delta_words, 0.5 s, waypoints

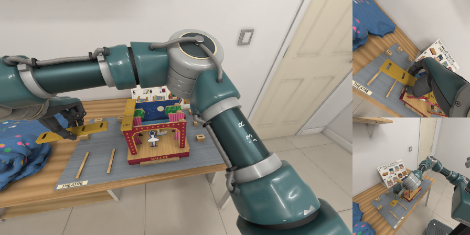R -301 271 268, 10 99 7, -25 -5 97, 29, tips 15 23 124, 24 67 126, 6 68 125, -11 42 56, -22 42 51. Base. Head -17 40. Camera 494, 0 64 77, 100 0 0

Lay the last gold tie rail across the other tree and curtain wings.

R right 78 up 21 away 37 tipnear 1 ccw 21 close 15t501515496i499492498m500495498r501500500l500500500 B500499500 E500500
